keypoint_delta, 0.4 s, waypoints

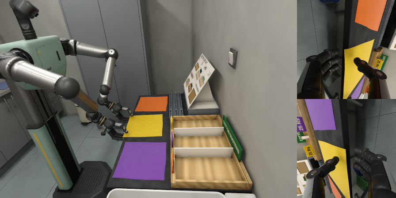R -240 679 868, 74 67 -8, -66 74 8, 35, tips 0 -28 145, 23 26 146, 0 25 146, -23 25 146. L -220 676 1056, 74 66 -8, 66 -75 -8, 37, tips 0 28 144, 23 -26 146, 0 -26 146, -23 -26 146. Base. Camera 682, -5 45 89, 99 11 0

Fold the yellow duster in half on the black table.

R500500500489513501511488499t500508500i500491500m500491500r500491500 L500500500490511501510488498t500493500i500509500m500509500r500509500 B500500500
